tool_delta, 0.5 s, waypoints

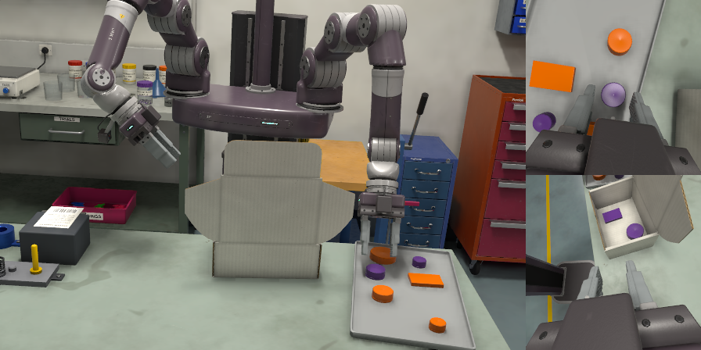R -181 436 1302, 70 71 -4, -7 1 -100, 36. L 285 595 1214, -3 88 -48, -100 0 6, 51. Base. Camera 657, 2 34 94, 100 -5 0

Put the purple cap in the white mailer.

R500500500500500500500 L487499534502499496500 B500500500
